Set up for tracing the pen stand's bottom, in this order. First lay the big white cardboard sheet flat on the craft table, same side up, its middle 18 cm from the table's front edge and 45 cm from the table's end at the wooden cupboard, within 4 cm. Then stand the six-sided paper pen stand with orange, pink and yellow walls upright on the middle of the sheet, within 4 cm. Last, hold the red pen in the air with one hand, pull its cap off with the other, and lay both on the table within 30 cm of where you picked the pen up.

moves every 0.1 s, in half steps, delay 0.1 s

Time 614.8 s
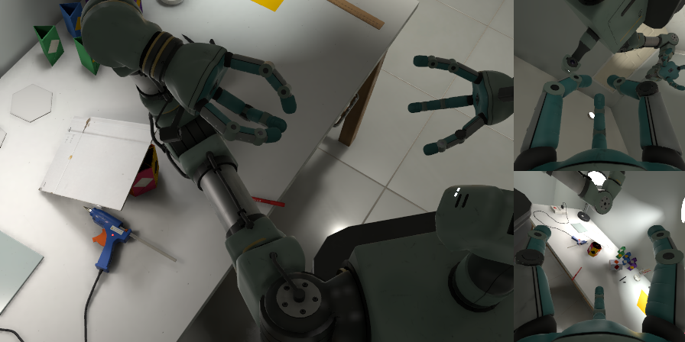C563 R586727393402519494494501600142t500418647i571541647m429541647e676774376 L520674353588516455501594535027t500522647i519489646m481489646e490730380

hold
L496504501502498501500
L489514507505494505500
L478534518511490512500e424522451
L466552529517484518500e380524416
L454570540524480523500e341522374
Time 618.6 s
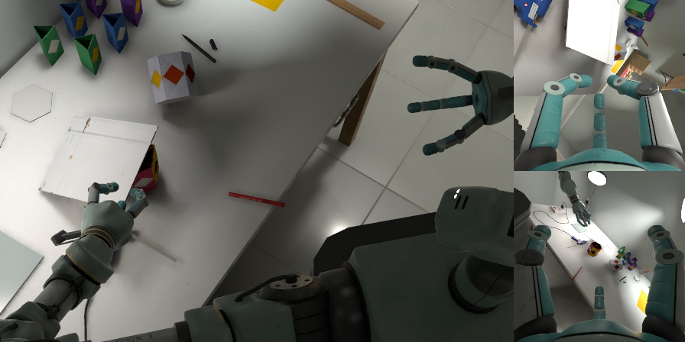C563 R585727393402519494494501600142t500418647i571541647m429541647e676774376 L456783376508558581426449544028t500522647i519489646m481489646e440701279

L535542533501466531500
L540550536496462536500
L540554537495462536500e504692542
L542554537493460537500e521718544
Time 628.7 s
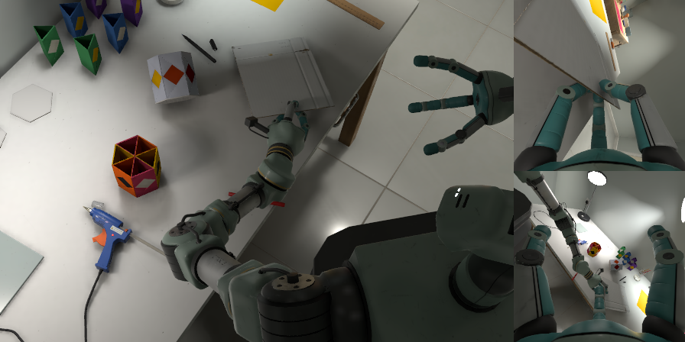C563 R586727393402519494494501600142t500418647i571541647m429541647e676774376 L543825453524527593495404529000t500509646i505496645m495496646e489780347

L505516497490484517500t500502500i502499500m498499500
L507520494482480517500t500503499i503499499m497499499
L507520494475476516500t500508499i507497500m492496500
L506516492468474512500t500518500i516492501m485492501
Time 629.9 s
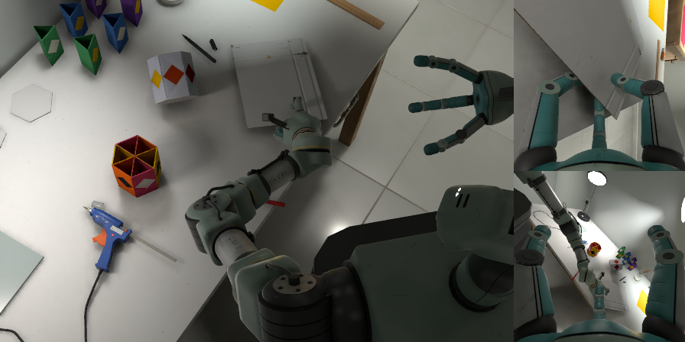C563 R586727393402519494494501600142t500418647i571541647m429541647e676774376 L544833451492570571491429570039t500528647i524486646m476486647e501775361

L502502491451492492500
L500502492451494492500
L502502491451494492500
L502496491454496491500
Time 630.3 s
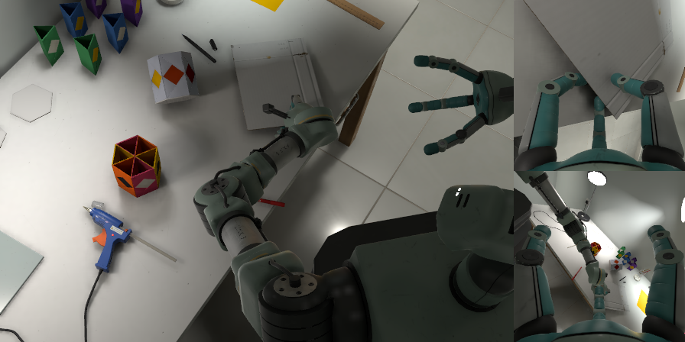C563 R586727393402519494494501600142t500418647i571541647m429541647e676774376 L545835449492586550485449585039t500528647i524486646m476486647e505770367

L503486489459496492500
L504470483468496494500
L505450480474498496500
L503432479485498498500
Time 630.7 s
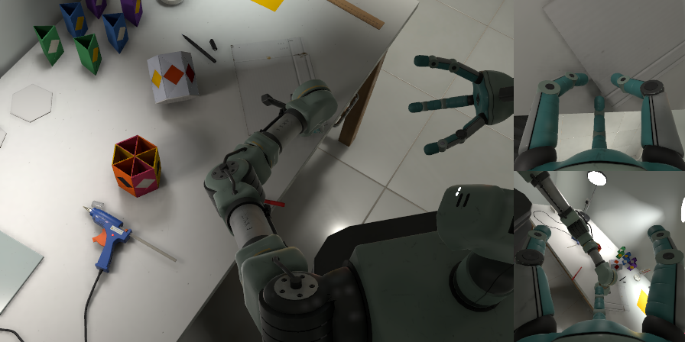C563 R586727393402519494494501600142t500418647i571541647m429541647e676774376 L545833447494595530482469593039t500528647i524486646m476486647e508765372

L501422479
L500428484
L499442488
L498464492
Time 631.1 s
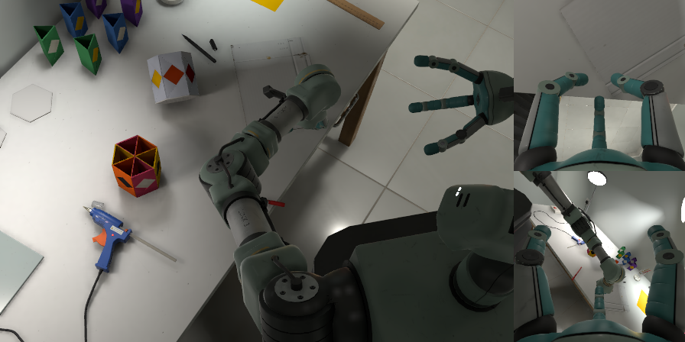C563 R586727393402519494494501600142t500418647i571541647m429541647e676774376 L546823444495596526481473595039t500528647i524486646m476486647e505761374

L499480496
L500490498
hold
hold
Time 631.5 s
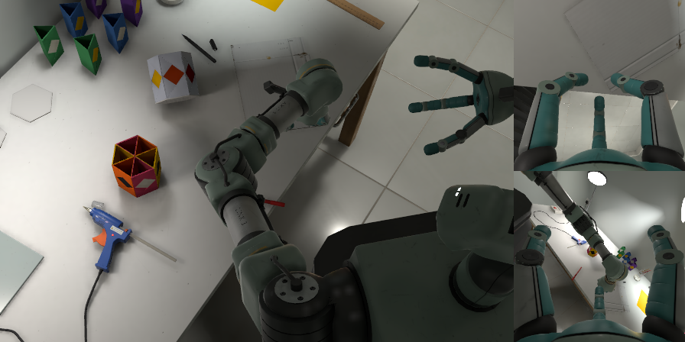C563 R586727393402519494494501600142t500418647i571541647m429541647e676774376 L546820444495596526481474595039t500528647i524486646m476486647e504760374

hold
Rt500508500i493496500m507496500 L488490495500496498500t500508500i507496500m493496500
Rt500512500i490494500m510494500 L477482489499492494500t500516500i515492500m486492500
Rt500511500i490494500m510494500 L453464483500484490500t500523500i521488500m479488500
Rt500509499i491495499m509495499 L432448475500476484500t500526500i524486500m476486500
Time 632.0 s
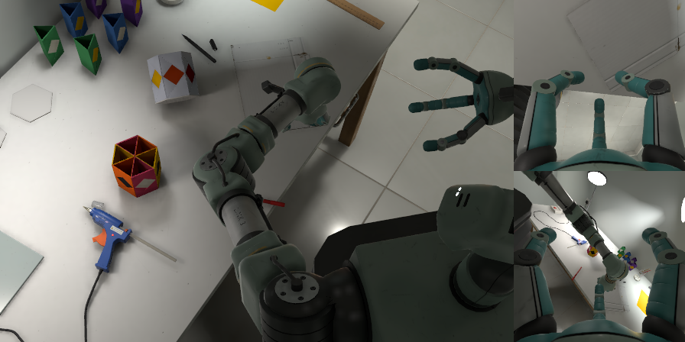C563 R586727393402519494494501600125t500429647i561535647m439535647e676774376 L543818443496597525478475594067t500542647i536480647m465480647e501760373

Rt500506500i491495500m509495500 L407432467501466479500t500527500i524486500m475486500
Rt500505500i491495500m509495500 L391422461500460475500t500522500i523487500m477487500
Rt500505500i490494500m510494500 L382418457500456473500t500516499m485491499
Rt500507500i490494500m510494500 L378420456499456471500t500510499i508495499
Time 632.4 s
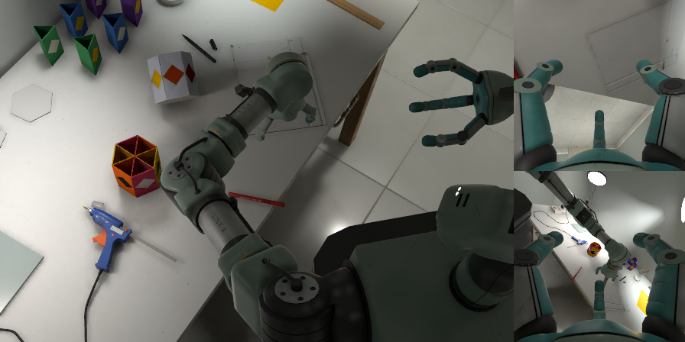C563 R586727393402519494494501600105t500436647i551529647m449529647e676774376 L529807439503597526457478588128t500571647i563464647m437464647e485756367

Rt500508500i490494500m510494500 L378428456499456471500
Rt500508500i490494499m510494499 L378438456501456471500
Rt500508500i490494495m510494495 L380448455501454471500t500499500
Rt500508500i490494491m510494491 L380456455501454471500t500499500
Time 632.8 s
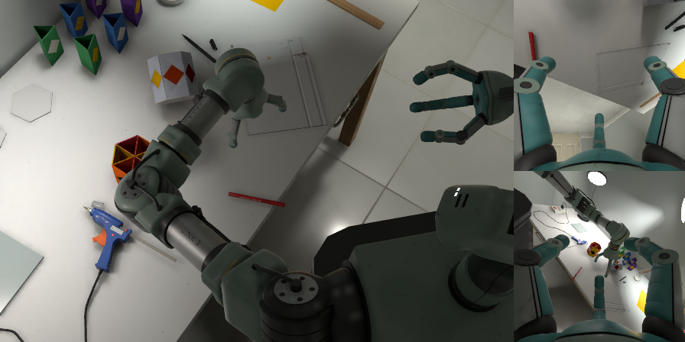C563 R586727393402519494494501600079t500446647i539522645m461522645e676774376 L510797432511595527435486575135t500577647i565462647m435462647e468751356

Rt500509500i488493487m512493487 L380458455499454471500
Rt500511496i490494490m510494490 L378460456500454473500
Rt500512492i490495494m510495494 L378460456500456473500
Rt500512489i491495498m509495498 L380460455500456473500
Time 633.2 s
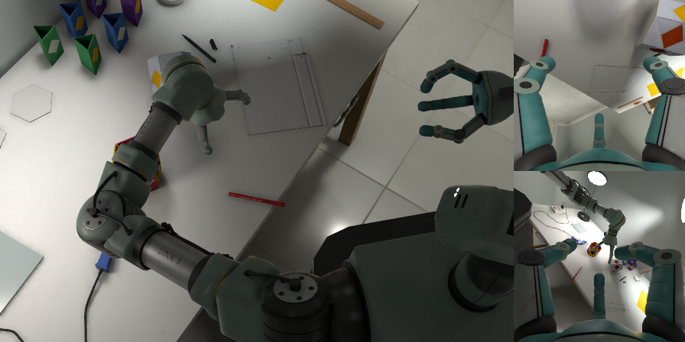C563 R586727393402519494494501600050t500459643i526515633m474515633e676774376 L492792426518593531418497556135t500576647i565462646m435462647e456747343

Rt500512489i495497499m505497499 L380460457502456473500
Rt500510493i496497500m504497500 L380460457501454471500
Rt500508497i496498500m504498500 L380462455501454471500
Rt500506499i496498500m504498500 L380460457502454473500
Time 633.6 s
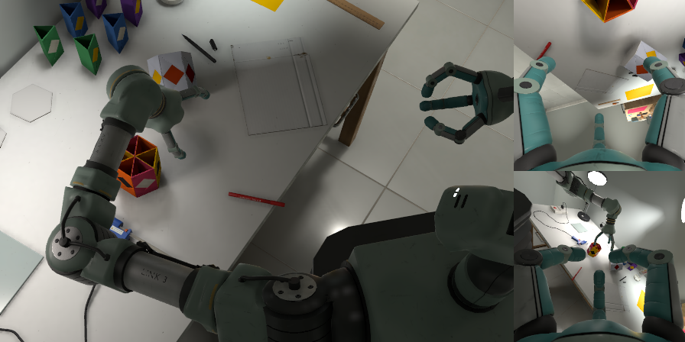C563 R585727393402519494494501600032t500472633i519511633m481511633e676774376 L473786420524590536407511535135t500576647i565462646m435462647e448742330

Rt500505500 L389464459500458475500
Rt500504500 L403466464501462477500
Rt500503499i499499499m501499499 L425474471500472482500
Rt500505498i495497497m505497497 L447480478501480487500
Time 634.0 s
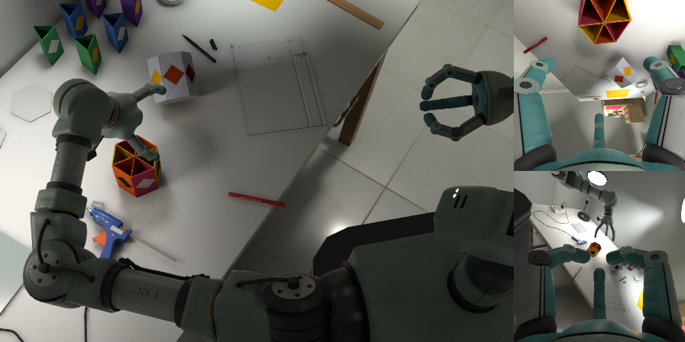C563 R585727393402519494494501600024t500478633i517510632m483510632e676774376 L457781415528587542404523515135t500576647i565462646m435462647e443738320

Rt500501500i499499500m501499500 L470486487501488494500
Rt500504498i495497497m505497497
Rt500501501i502501502m498501502
hold
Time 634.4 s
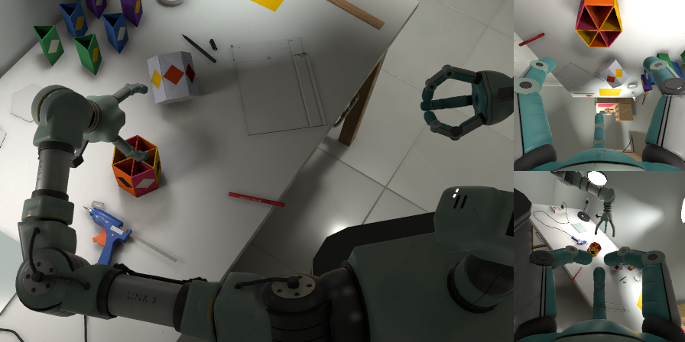C563 R585727393402519494494501600016t500481631i513507630m487507630e676774376 L453780414528586543404526510135t500576647i565462646m435462647e442737318

hold
Ri502501501m498501501
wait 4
R505496497 L506498499
hold
hold
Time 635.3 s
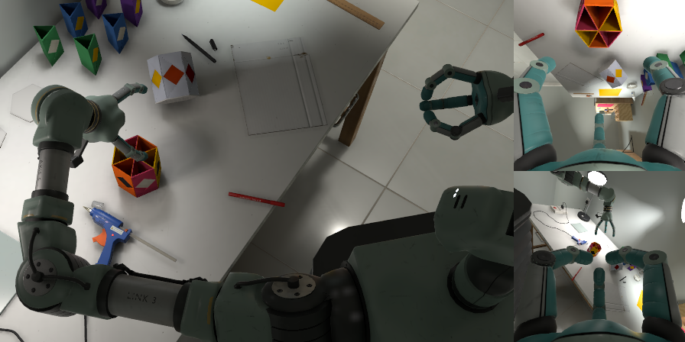C563 R585727393402519494494501600021t500481632i516509633m484509633e676774376 L453780414528586543404526510135t500576647i565462646m435462647e442737318

hold
hold
R503500497 L503500497
R503510497e499512502 L501508498e501514506
R503526497e499528502 L501524498e501530506
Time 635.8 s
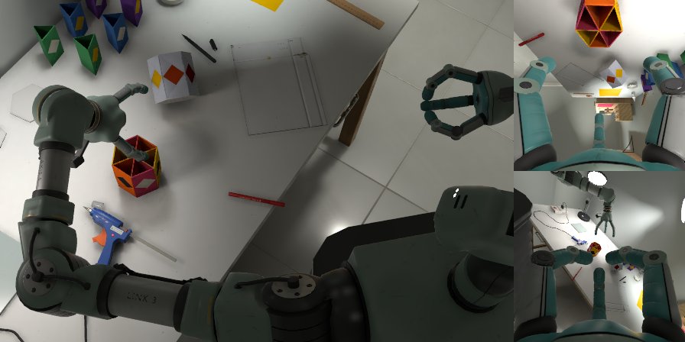C563 R586727393402519494494501600021t500481632i516509633m484509633e676774376 L453780414528586543404526510135t500576647i565462646m435462647e442737318

R501544498e499546502 L501542498e501548506
R501560498e500560498 L504560499e503562505
R502566500e501566494 L502566500e503568505
R504564499e501564496 L502564500e503566505
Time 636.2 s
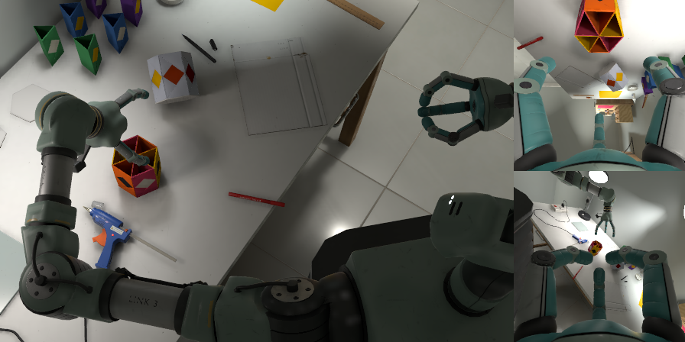C563 R586734393402519494494501600021t500481632i516509633m484509633e676782375 L453787414528586543404526510135t500576647i565462646m435462647e442745318

R503562497e501562496 L501560498e503564505
R503556497e498558500 L503554497e501560506
R503554497e499556502 L503552497e501558506
R501554498e499558502 L504552499e501560506
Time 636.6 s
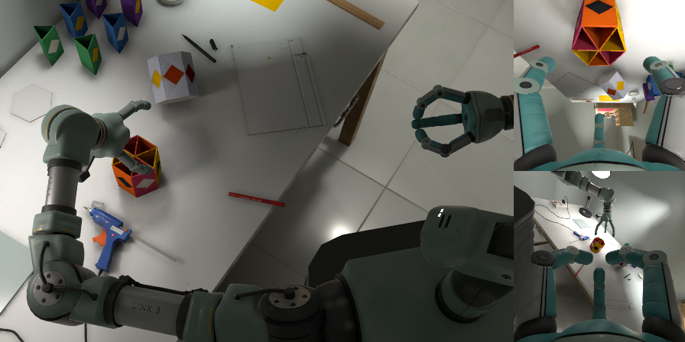C563 R586744393402519494494501600021t500481632i516509633m484509633e676791375 L453797414528586543404526510135t500576647i565462646m435462647e443754318

R502556500e499558502 L502554500e501560506
R501558498e499558502 L502556500e501562506
R501558498e499560502 L501556498e501562506
R503552497e498556507 L501550498e501560506
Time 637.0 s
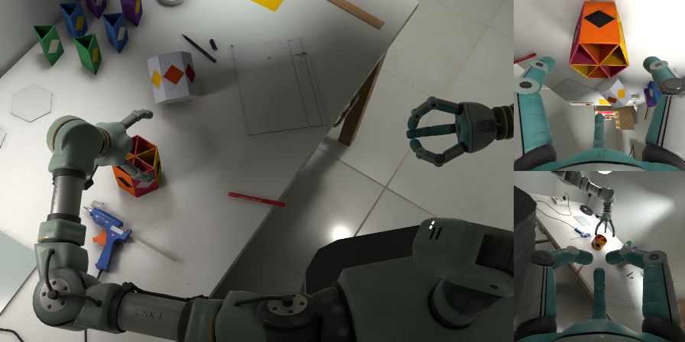C563 R586753393402519494494501600021t500481632i516509633m484509633e676800375 L453806414528586543404526510135t500576647i565462646m435462647e443763318

R503538497e497546511 L501538498e499552506
R504522499e497530511
hold
hold
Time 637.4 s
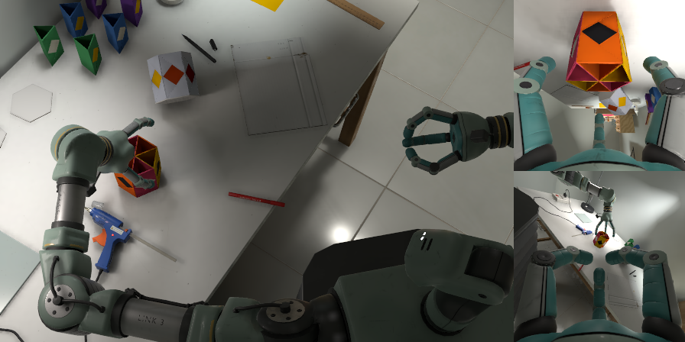C563 R586759393402519494494501600021t500481632i516509633m484509633e676806376 L453812414528586543404526510135t500576647i565462646m435462647e442769318

hold
hold
L503506497
L503514497
L503526497500502500500
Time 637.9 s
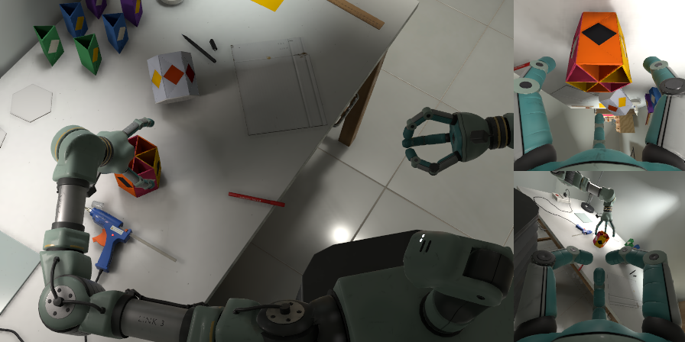C563 R586759393402519494494501600021t500481632i516509633m484509633e676806376 L453813414528586543404526510135t500576647i565462646m435462647e442770318

R501498498 L503538497
L503546495
L503550495500502500500
L501542496
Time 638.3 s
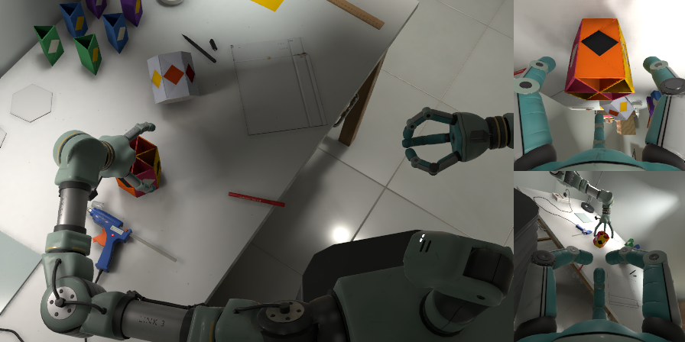C563 R586759393402519494494501600021t500481632i516509633m484509633e676806376 L453818413528586543404526511135t500576647i565462646m435462647e443772318

L501532498
hold
hold
hold
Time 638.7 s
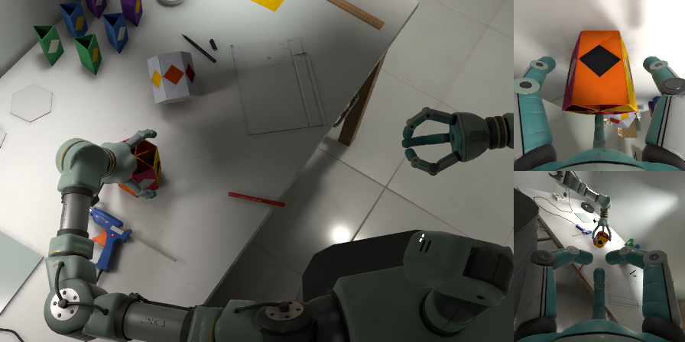C563 R586759393402519494494501600021t500481632i516509633m484509633e676806376 L453824413529586543404526512135t500576647i565462646m435462647e444774318

hold
Lt500496500i496502500m504502500
L501498498t500488500i489506500m511506500
Li490506500m510506500
Lt500491500i490506500m510506500
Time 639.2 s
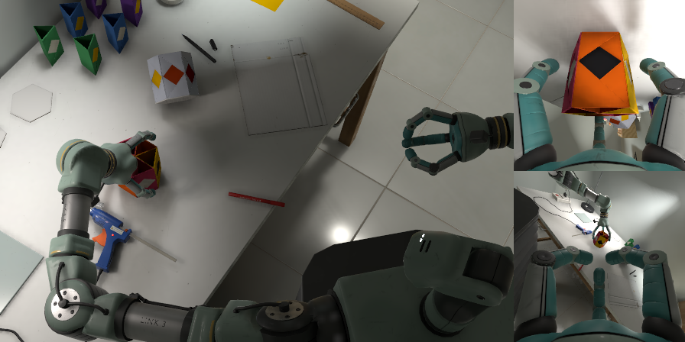C563 R586759393402519494494501600021t500481632i516509633m484509633e676806376 L453824413529586543404526512116t500566647i557467647m443467647e444774318

Lt500495500i490506500m510506500
Lt500496500i489506500m511506500
Lt500495500i490506500m510506500
Lt500493500i490506500m510506500
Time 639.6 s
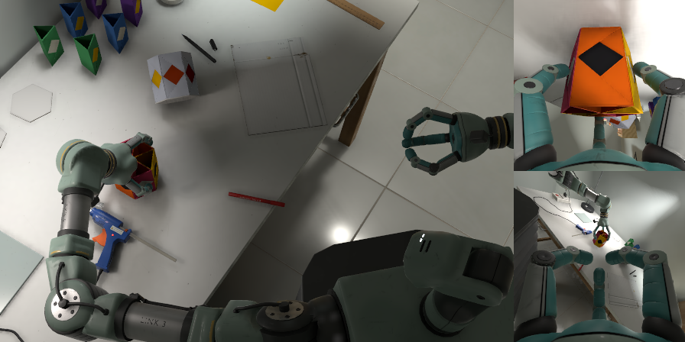C563 R586759393402519494494501600021t500481632i516509633m484509633e676806376 L453824413529586543404526512097t500561647i547472647m453473646e444774318

Lt500501500i497502500m503502500
Lt500498501i493504500m507504500
Lt500494500i488507499m511506499
Lt500492500
hold
